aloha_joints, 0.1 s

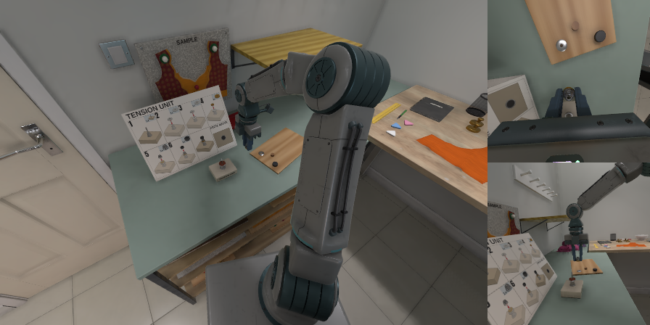R joints 26 29 36 102 -20 56 -91, 556 14 109, -1 0 -100, -94 -34 1, 20. Torso joints 492. Base. Camera 1 135 641, 65 -12 -75, -19 -98 0
[0.452, 0.510, 0.633, 1.773, -0.350, 0.983, -1.594, 0.19, 0.492, 0.000, 0.000, 0.000]

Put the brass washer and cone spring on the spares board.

[0.517, 0.560, 0.604, 1.731, -0.373, 0.975, -1.684, 0.16, 0.492, 0.000, 0.000, 0.000]
